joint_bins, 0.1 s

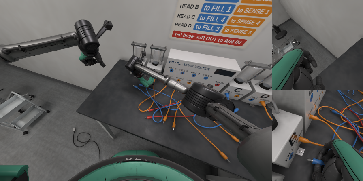R joints 64 5 -69 63 31 -110 171, 565 -73 870, 42 4 -91, -41 -89 -22, 2, tips 16 35 106, 18 57 108, 7 46 62, -10 43 56, -22 42 51. L joints 94 50 -88 113 51 -97 120, 528 195 1047, 21 -15 -97, -58 -82 0, 14, tips 17 -27 107, 17 -67 108, 6 -44 74, -10 -40 66, -21 -39 59. Torso joints 299. Base. Head 0 47. Camera 110 0 1348, 63 0 -78, 0 -100 0

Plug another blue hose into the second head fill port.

131 124 130 118 128 131 126 1 128 128 128 128 128 128 128 128 128 128 128 128 128 128 128 128 128 128 128 128 128 128 37 128 128 128 128 128 128 128 128 128 128 128 128 128 128 128 128 128 128 128 128 128
